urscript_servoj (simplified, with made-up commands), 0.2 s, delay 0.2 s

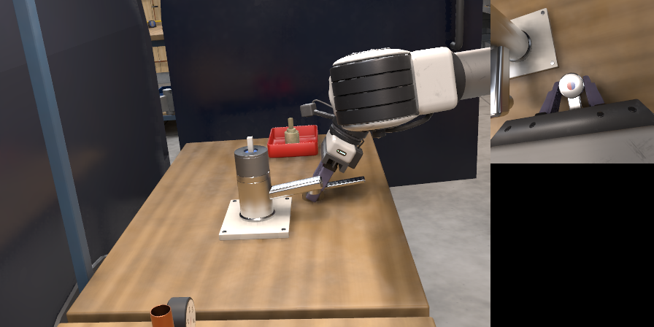R joints -33 92 103 131 -52 -86 76, 658 -179 16, 52 3 -85, 3 -100 -2, 41. Torso joints 658. Base. Camera 598 829 431, 17 -93 -33, -98 -15 -10
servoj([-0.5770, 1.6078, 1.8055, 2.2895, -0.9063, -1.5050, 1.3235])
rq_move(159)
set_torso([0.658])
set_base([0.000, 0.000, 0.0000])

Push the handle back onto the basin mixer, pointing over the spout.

servoj([-0.5912, 1.6545, 1.7069, 2.3078, -1.0048, -1.5386, 1.3523])
rq_move(190)
